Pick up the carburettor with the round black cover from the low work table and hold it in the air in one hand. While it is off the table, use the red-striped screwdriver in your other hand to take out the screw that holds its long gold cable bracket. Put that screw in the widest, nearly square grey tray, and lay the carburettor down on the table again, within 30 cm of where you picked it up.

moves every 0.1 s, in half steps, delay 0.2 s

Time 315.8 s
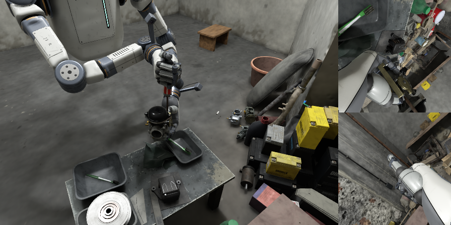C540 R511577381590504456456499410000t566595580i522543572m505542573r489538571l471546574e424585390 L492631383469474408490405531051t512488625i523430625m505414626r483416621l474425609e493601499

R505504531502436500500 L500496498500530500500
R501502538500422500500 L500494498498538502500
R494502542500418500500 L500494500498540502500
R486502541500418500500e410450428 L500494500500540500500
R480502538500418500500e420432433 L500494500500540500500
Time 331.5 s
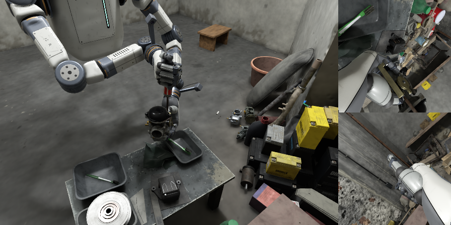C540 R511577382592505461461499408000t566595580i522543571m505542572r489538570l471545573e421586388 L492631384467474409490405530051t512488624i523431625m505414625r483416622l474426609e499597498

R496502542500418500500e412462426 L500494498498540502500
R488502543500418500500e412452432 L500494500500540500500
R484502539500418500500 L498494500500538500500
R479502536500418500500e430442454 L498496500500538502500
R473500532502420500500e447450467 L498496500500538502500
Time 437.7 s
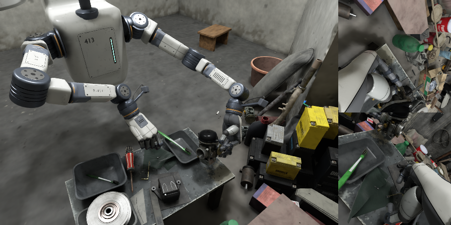C540 R477657387499600500577500437027t516516607i517573608m507544574r491540566l478539560e410577364 L540649371432522430456412515003t507466623i520462620m508435628r486435623l471448608e522609465

R508512501500504500500t501509500i501495500 L503506494510510483500
R510512499500504500500i500497500 L503504492508512483500t518474490m495525487l498499501
R510512499500504500500t500505500 L503504492507512485500
R508512501500504500500t499498499i500496499r500500499 L501506494509510485500
R508512501500504500500t500497500i500499500r499500500 L499504494511510485500t519474489i499507496l498500501
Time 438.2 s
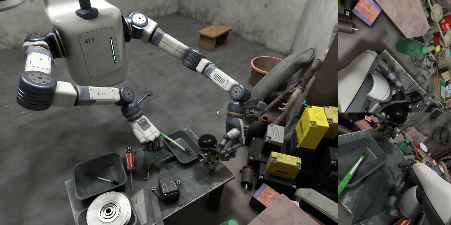C540 R480660387500600500575500434010t518529607i518564608m507544574r491540566l478539560e412580365 L540651369430536438444418515003t507466623i520462620m510435628r486435623l471448609e522607461

R508512499500504500500t500500499i500497499 L499502492511510485500
R508512501500504500500t501507498i501494497m500500497r500501498l501500498 L501500492511510485500t520473489l499501500
R508512501500504498500t500501500i500501500m499500500r500501500l501500500 L499502492511510485500
R508512499500504498500t500501501 L499502494513510485500
R506512501500504500500t500499501r500500501 L497502494513510485500
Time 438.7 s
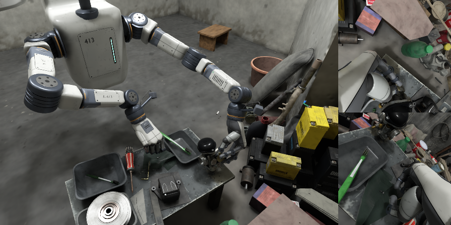C540 R482664387500600500572500431004t518532605i519559606m507544572r490540565l479539559e415584366 L540654367432554451432428514003t508466623i520462621m510435628r486435623l471449609e521604454

R506510501500504500500m500500501e504520504 L497500494513510485500
R506510501500504500500e502524504 L497500494513508487500i499507496l500500501
R506510499e500524504 L495500491513510487500
R506508501498502500500e500522504 L497500492513510485500t520472488l501501500
R504506500e496520502 L497500494513510485500
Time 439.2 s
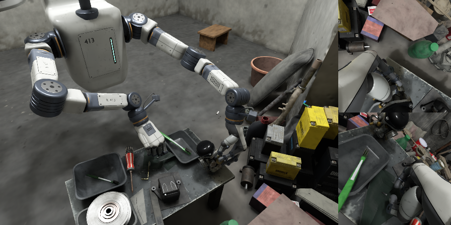C540 R484667387500600500570500429007t518531606i518563608m506544574r490540566l479539559e416589367 L540655366437569464424436512003t508466623i520462621m510435628r486435623l471450610e520600448

R504504500500502500500e496518502 L497502494513510485500i499506497m495525488l502503499
R502504498 L498500496509506491500
L498496498
hold
Lt521472488i499504498m493525487
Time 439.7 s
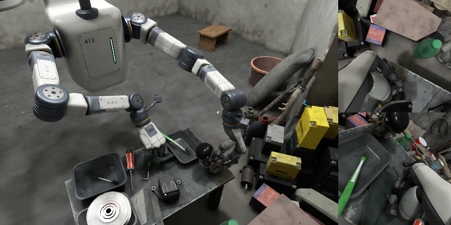C540 R485668387500600500569500428007t518531606i518563608m506544574r490540566l479539559e416592368 L539656365443578474418444512003t508466623i520462621m512435628r486435623l473452609e517598443

Rt500501500i500499500
R498508502t500502499i500498499m500500499
R498518502500502500500t500501500i500499500m501500500 Lt517473488i499505497m500521490r502506498
R498526500t500502499i500498499m500500499 L500494502t517472488i499505497l493497501
R498526500500502500500t500504499i500497499m500500497r500500498l500500498
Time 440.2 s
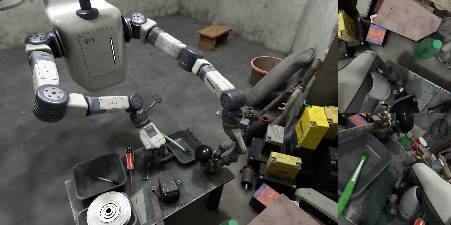C540 R484670387500600500569500427005t518532606i518562607m506543574r490540566l479539559e416594368 L539656365443578474418444512004t510466623i521460622m503435628r487441621l473454609e517598443

R498524500t500500501i500500501m499500500r500500501l500499500 L500492500t519472488i499509495l495497501
R500518498t500499501i500501501m500500501r500500501 L500492500i499512493r500502500l497499500
R500516498r500500501l500500501 L500492500
R500512500 Lt520472488i499507496l499500500
R500510500 L500494500t519472488i499506497r500503499l497499501
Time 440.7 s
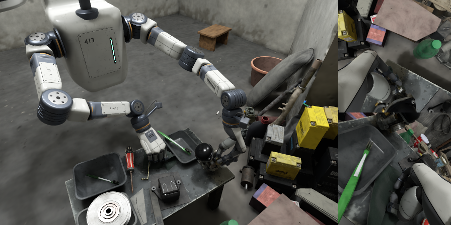C540 R484676387500600500568500427005t518533606i518562608m506543574r490540566l479539559e416598370 L539655365443578474418444512003t509466623i520461621m504435628r488443621l470451609e518598444

R500506500 L500494500
R500504500 Lr500501500l498499501
hold
hold
Rt500503500i500496500
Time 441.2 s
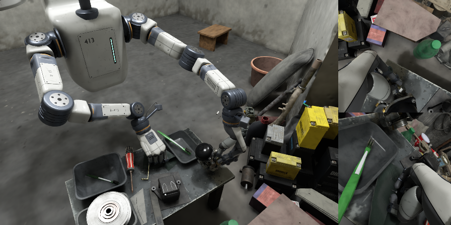C540 R484678387500600500568500427005t518533606i518562608m506543574r490540566l479539559e416599370 L539655365443578474418444512003t509466623i520460622m504435628r488444621l470451609e518598444

Rt500505500i500495500 Lm501522489r500501500l499500500
hold
Ri501495500
Ri501495500 Lm500523489l503501499
Ri501495500
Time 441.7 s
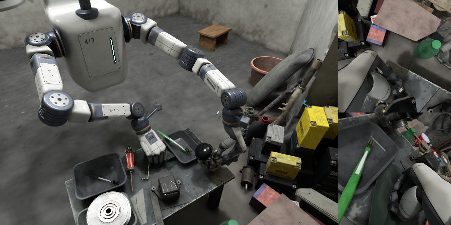C540 R484678387500600500568500427000t518537606i518557608m506543574r490540566l479539559e416599370 L539655365443578474418444512003t509466623i520460622m505435628r488443622l470451609e518598444

Rt500502500i500495500
Rt500499499i500498499
Rt500502499i500497499m500500498r500500498l500500498
Rm500500497r500500497
Rm500500497l500500497
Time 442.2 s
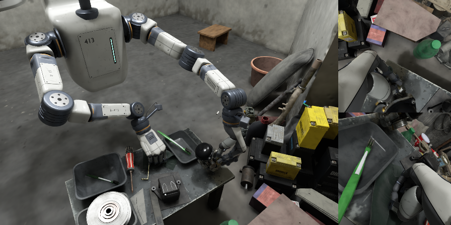C540 R484678387500600500568500427000t517537606i519552608m506543573r490540566l479539559e416599370 L539655365443578474418444512003t509466623i520461621m506435628r488443622l473452608e518598443

Rm500500497r500500497
Rt500502499i500498499m500500497l501501498
Rr500501498
R500494500
R500486502
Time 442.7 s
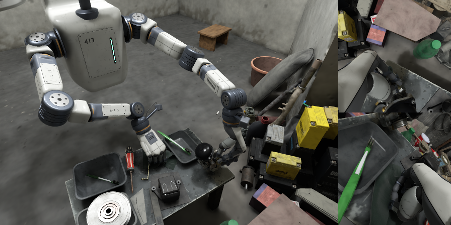C540 R484678387500600500568500427000t517538606i519552608m507544569r490540562l479540556e416599370 L539655365443578474418444512003t509466623i520461621m506435628r488443622l473452608e518598444

R500480500
R500480498e502484496
R500482500e502484496
R500482502e500488496
Re500492498
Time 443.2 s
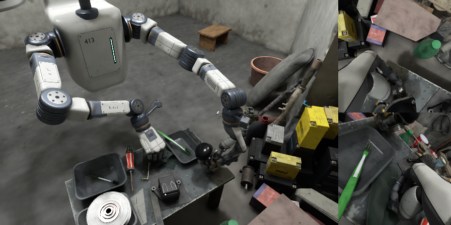C540 R484674387500600500568500427000t517538606i519552608m507544568r490541561l479540555e416596369 L539655365443578474418444512003t509466623i520461621m506435628r488443622l473452608e518598444

R500494498
hold
hold
R496488500 Lt519472488r499500500
R490472497
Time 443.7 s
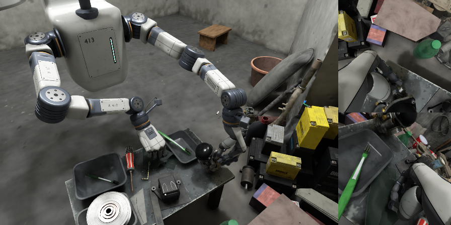C540 R484672387500600500568500427000t517538606i519552608m507544568r490541561l479540555e416594369 L539655365443578474418444512003t509466623i520461621m506435628r488443622l473452608e518598443

R482460494500496498500
R475452492500494500500
R459456486500490500500
R444468479500486500500e434464474
R434482474500482500500e424464477
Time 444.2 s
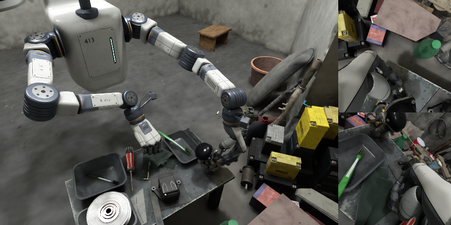C540 R478661385500600500571500430000t517538606i519552608m507544568r490541561l479540555e408588364 L539655365443578474418444512003t509466623i520460621m506435628r487442622l473452608e518598443

R432492472500480500500
R432496472500480502500
R430496472500480502500
R430498472500480500500
R430498472500478500500
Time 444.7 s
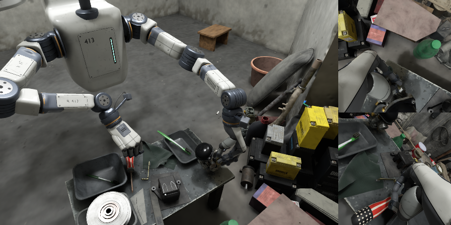C540 R460659377500600500583500444000t517538606i519552608m507544568r490541561l479540555e385581360 L539655365443578474418444512003t509466623i520460621m506435628r487442622l473452608e518598444

R430502472500478500500e400500523
R434508472502478500500e403506529
R438516476502476502500e423508531
R446518477500476502500e437504529
R457518482500480500500i501497498r500500499l500500499e456506524
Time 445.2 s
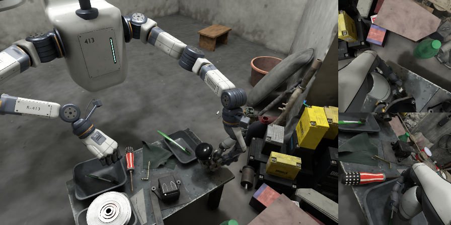C540 R443659371501600500592500460000t517538606i519552608m507544568r490541561l479540555e363580365 L539655365443578474418444512003t509466623i520460621m506435628r487442622l473452608e518598444

R469514487498486500500e468504517
R485508493t500503499m500500499e483502509
R494502497
R500498500500498500500
hold
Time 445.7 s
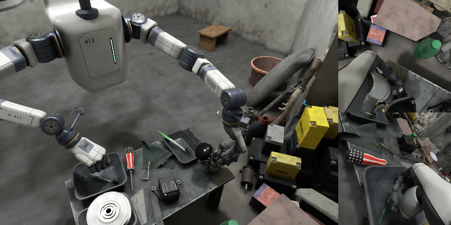C540 R435663367500600500596499472000t517538606i520551608m507544568r490541560l479540554e352581370 L539655365443578474418444512003t509466623i520460621m506435628r487442622l473452608e518598444

hold
R500516502
R500532502
R500538502
R502536502 Li499506497r500500501
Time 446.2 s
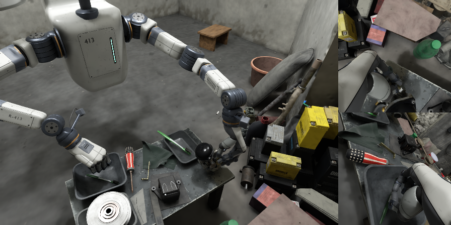C540 R434666368500600500596500473000t517538606i520551608m507544567r490541560l479540554e353583370 L539655365443578474418444512003t509466623i520460621m506435628r487442622l473452608e518598443

R502534502
R500528500
R500520500 Lr500503499
R500514502
R500510500
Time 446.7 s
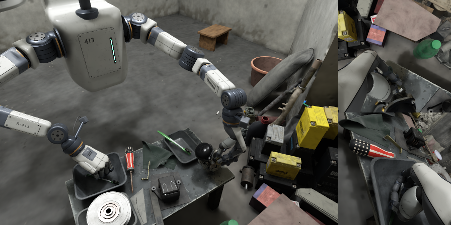C540 R435675368500600500596500473000t517538606i520551608m507544567r490541560l479540554e355588369 L539655365443578474418444512003t509466623i520460621m506435628r486442623l473452608e518598443

R500506500
hold
Rt501502499i500498499
Rt500501500i500499500
Rt500499500i500501500
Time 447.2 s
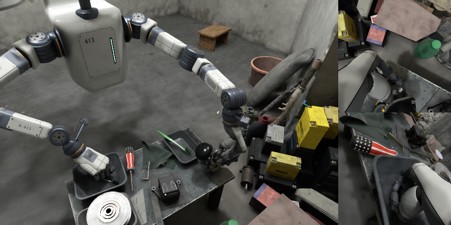C540 R435676368500600500596500473000t517538606i520551608m507544567r490541560l479540554e355589369 L539655365443578474418444512003t509466623i520460621m506435628r486442623l473452608e518598443

Rt500496500i500503500
Rt500494501i500506500
Rt500496500i499508500m500500503r500500502l500500502
Rm500500505r500499503
Rm500500505
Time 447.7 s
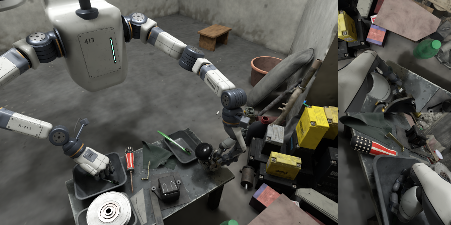C540 R435676368500600500596500473001t517534607i519556608m507544567r490541560l479540554e355589369 L539655365443578474418444512003t509466623i520460621m506435628r486442623l473452608e518598443

Rm500500504r500500502l500500502
Rr500500502
Ri499500500l500500502
Rr500500502
hold
R500498500l500499501 L500496502502500500500
R502488500 L498496500502500496500
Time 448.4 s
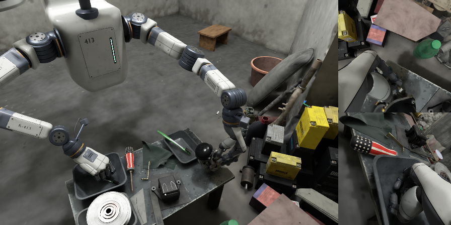C540 R435676368500600500596500473004t517533606i518560608m507543574r491540565l478540558e355589369 L539655365443578474418444512003t509466623i520460621m506435628r486442623l473452608e518598443

R502476500 L496498496503502492500
R500464500 L494498495505502488500
R500456498 L492496495507502485500
R502442498 L492496495508502483500
R502430496500502498500 L491498493508502483500i499505497r500502500
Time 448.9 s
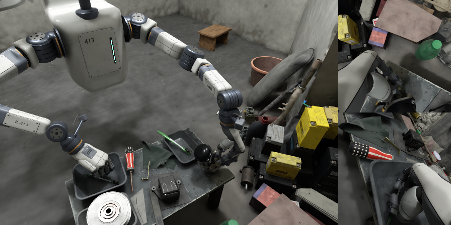C540 R435670368501600500596499473004t517533606i518560608m507543574r491540566l478539559e354586369 L538655364449582477414450512003t509466623i520460621m506435628r486442623l473452608e518598443

R501424490499504494500 L489500493510502481500
R500426482495508488500 L489500491510502477500
R500436478492512481500 L489498493510502477500i499502499r500503499
R500446474490514479500 L487498493510502475500e491492483
R501454472490514477500 L487498491512502475500e486490479
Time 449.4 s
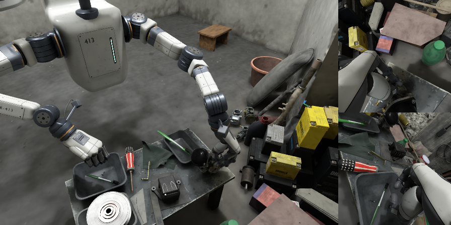C540 R435650364509599496594490467004t517533606i518560608m507543574r491540566l478539559e345579375 L536656362468593485406469510003t509466623i520461621m506435628r486443623l473452608e516597441

R501456472492514477500 L485500491512502475500i499507497e480494474
R500456474492514477500 L487500493512502473500e478498476
R500456474490514477500 L485502493512502473500e474502474
R500458474490514477500 L485500491510502475500t519472488i499504498r501502500e474500474
R500460474490514479500 L485498491510502475500e472498473
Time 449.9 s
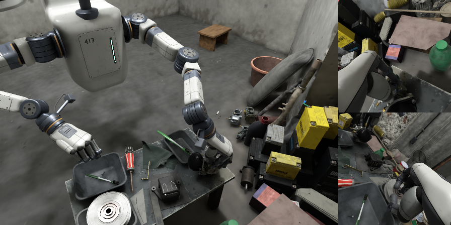C540 R436639357527595486586470458004t517533606i518560608m507543574r491540566l478539559e338580381 L533657361490599494401490510004t510466623i520460622m506435628r486443623l473452608e512596436

R499476484495508488500 L487498491512502473500i499503499e466500473
L487498493512502475500i499500500r500503499e466502473
R500498498 L487500493510502477500t516473488i498502499e466504475
L489502493510502477500i498505498e464506477
L489504493510502477500i498508496r500501500e460506476
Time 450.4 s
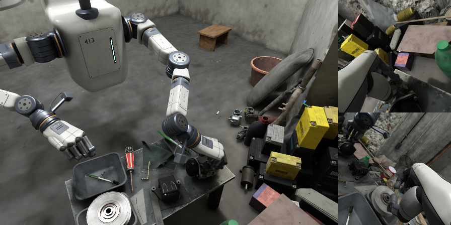C540 R437632353536591479578458454004t517533606i518560608m507543574r491540566l478539559e335580385 L530657359514599503402514512005t512466623i521457623m506435628r486445623l473452608e504597428

L488504495510502479500t516473489i498510495
L488508495508502483500t506471488i498514493m498512496r502507497
L490512497507502485500i497516491m498505499r502508497
L490512497507502489500
L492512499505500490500m500509497
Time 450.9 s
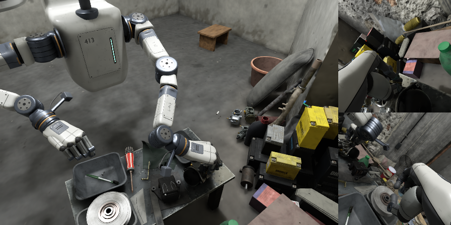C540 R437632352536591479578458454004t517533606i518560608m507543574r491540566l478539559e335580385 L529658357534594509407532516001t513465623i522456624m505443626r487449622l473452608e494599423

hold
L498510504502500500500
Lt507475489i497518490m501511495r500501500
hold
hold
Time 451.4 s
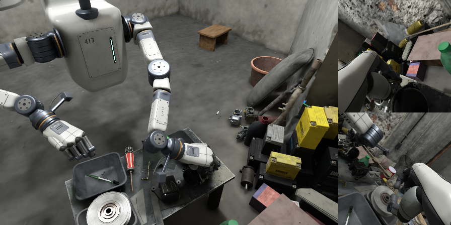C540 R437632353536591479578458454004t517533606i518560608m507543574r491540566l478539559e335580385 L528658356540591511409538517000t511463623i521454624m504441627r488454620l473452608e487601420

L498510502498500502500
L498512498496500502500i497519490m500510496r500502499
L498514496494500503500
L497514494494500503500
L496514496494498503500
L494514495494498503500
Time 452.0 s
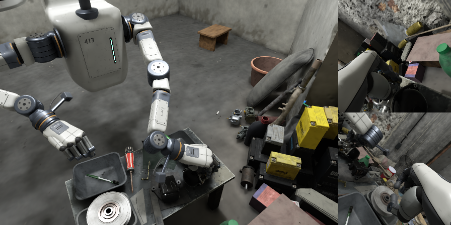C540 R437632353536591479578458454004t517533606i518560608m507543574r491540566l478539559e335580385 L527659355540591508409539516000t510463623i521455624m504441627r487454620l473452608e487601420

L494514495494500503500
L494512495
L496512498496500502500t510474489r501503499
L496514500t508481493i498513493m500508497r501502499
Lt503493498i499504498m500503499r500501500
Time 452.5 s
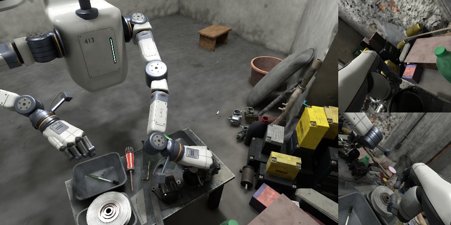C540 R437632353536591479578458454004t517533606i518560608m507543574r491540566l478539559e335580385 L527659354540591505409539515000t509463623i521457623m504441627r487453620l473452608e485602420

Lt500501500i500499501m500499500r500499500l500499500
Lt500503500i500497501m500497500r500497500l499496501
Lt500505500i501493502m500495500r499494501l499496500
Lt504507500i501484501m500496498r499487502l499484501
Lt506508502i501482502m500498498r500486502l500486500
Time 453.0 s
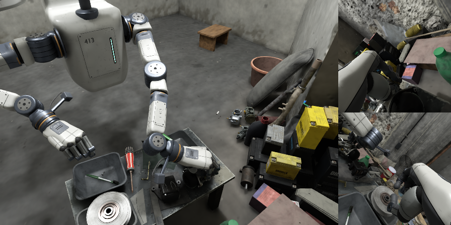C540 R437632353536591479578458454004t517533606i518560608m507543574r491540566l478539559e335580385 L527660353541591504409540514003t508465623i521455624m504438628r487452619l473450609e484602420

Lt508509503i500486501m500502499l500491500
Lt508510503i500495500m500504499r500486503l501497500
Lt503501501i499505499m500502499r500500502l500506500
Lt502495499i499509498m500502498r500506501
Lt501490498i499509498r500508500
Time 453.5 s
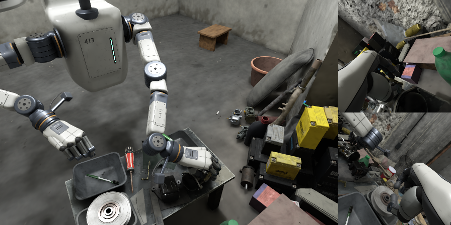C540 R437632353536591479578458454004t517533606i518560608m507543574r491540566l478539559e335580385 L527660353540591504409540514016t514468623i521438626m504437626r487438621l472437609e484602420

Lt502491498i500506498m500503499
Rt500494500i499506500 Lm500504499
Rt499484501i498516500 L500498502t501495499r501504498
Rt497478509i497523508 L500490502t500496499i500500501
L500482500t500498499m500503499r501503499
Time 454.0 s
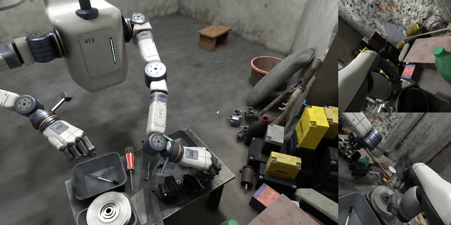C540 R437632353536591479578458454008t517530606i518563608m507543574r491540566l478539559e335580385 L527660353540591504409539514007t515464623i521448623m504437625r487442622l472442609e485602420

L500476498t500498500i500498501m500501500r500501500
Rt498496502 L502476500t499500500i500498500
L502478500t499500500m500499500
Rt500499500 L500474502498500502500t500501500i500501500m500500499r500499500
Rt501500500 L500468504t501502500i500501500m500499500r500498500l500499500
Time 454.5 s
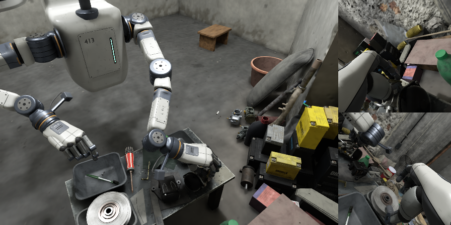C540 R437632353536591479578458454039t514510615i515584616m507543574r491540566l478539559e335580385 L527655354540592504409539514008t515465623i521446624m504438625r487444622l472442609e490599421

L501460516494500503500t500505500i500496500m500496500r500494500l500494500
Rt501500500 L499450530486502505500t500513500i500486500m500489500r500489500l498485500e577486541
L500446544479502508500t500524501i500471501m500478500r500476500l499476501
L501446552475502510500t500520501m500482500l501478500
L501446558473502510500i500483500m500489500l501486500
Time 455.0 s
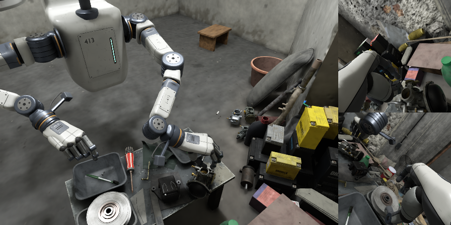C540 R437632353536591479578458454039t514510615i515584616m507543574r491540566l478539559e335580385 L527646357538593498408538512018t515470623i521442624m504433625r487438622l472436609e502596426

L500446564473502510500t500505500i500494500r500493500l502494499
L500444564473502512500
L498446564473504512500
L498462546479502508500
L500486520
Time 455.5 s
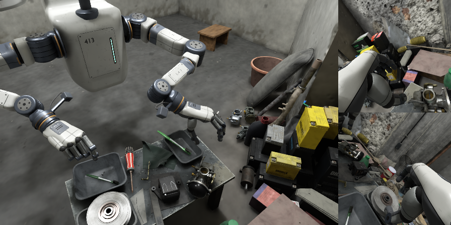C540 R437632353536591479578458454039t515510615i515584616m507543574r491540566l478539559e335580385 L526631372528592474405531506059t515490624i521416625m504416625r487416622l472414609e521593446

hold
hold
hold
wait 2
L500502498
hold
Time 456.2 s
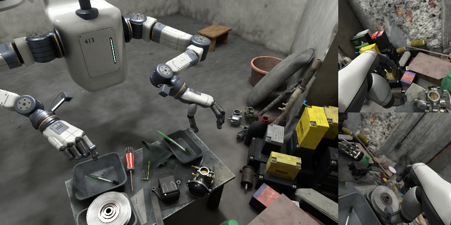C540 R437632353536591479578458454039t515510615i515584616m507543574r491540566l478539559e335580385 L526626377525591466404528504060t515491624i521416625m504416625r487415622l473414609e525592454

hold
hold
hold
hold
hold
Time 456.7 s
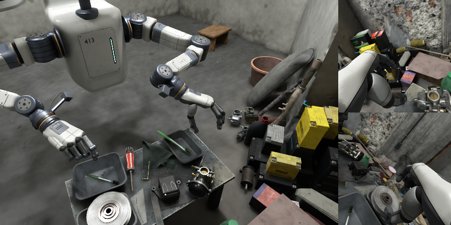C540 R437632353536591479578458454039t515510615i515584616m507543574r491540566l478539559e335580385 L526626377525591466404528504060t515491624i521416625m504416625r487415622l473414609e525592454

hold
hold
hold
hold
hold
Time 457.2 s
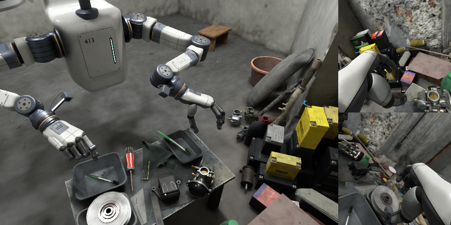C540 R437632353536591479578458454039t515510615i515584616m507543574r491540566l478539559e335580385 L526626377525591466404528504060t515491624i521416625m504416625r487415622l473414609e525592454

done
